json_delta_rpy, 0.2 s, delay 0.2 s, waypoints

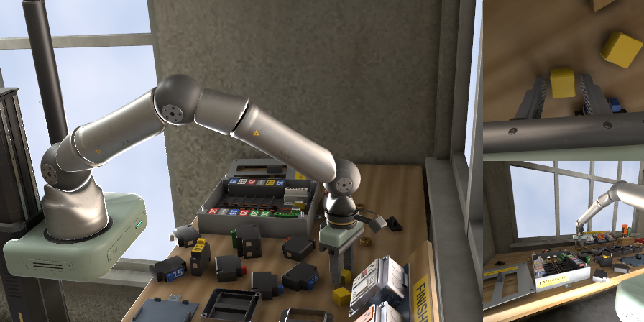R 676 -7 23, 0 1 -100, -40 -91 -1, 44. Camera 779 -1079 703, -26 90 -36, 97 25 -7

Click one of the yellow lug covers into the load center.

{"arm": {"position": {"x": 0.2, "y": -0.3, "z": -5.5}, "rotation": {"roll": 0.0, "pitch": 0.0, "yaw": 0.1}, "grip": 0.03}}
